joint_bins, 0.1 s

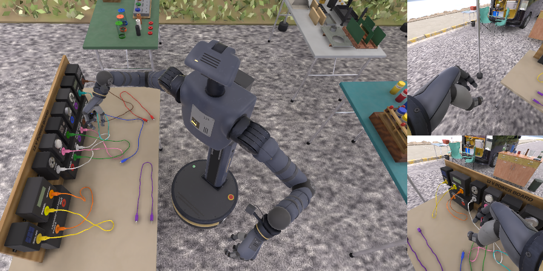R joints -20 50 46 129 72 -80 42, 406 -397 1111, 19 49 -85, 93 -36 0, 13, tips 15 27 124, 16 67 126, 6 43 74, -10 40 66, -22 39 60. L joints -24 52 48 130 74 -77 43, 403 394 1115, 18 -49 -85, -94 -35 0, 14, tips 15 -26 125, 15 -67 125, 7 -43 74, -10 -40 66, -21 -39 60. Torso joints 782. Base. Camera 625 393 2057, -46 -34 -82, -66 75 6

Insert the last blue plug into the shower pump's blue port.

126 121 124 130 111 132 139 34 128 128 128 128 128 128 128 128 128 128 128 128 128 128 128 128 128 128 128 128 128 128 36 128 128 128 128 128 128 128 128 128 128 128 128 128 128 128 128 128 128 128
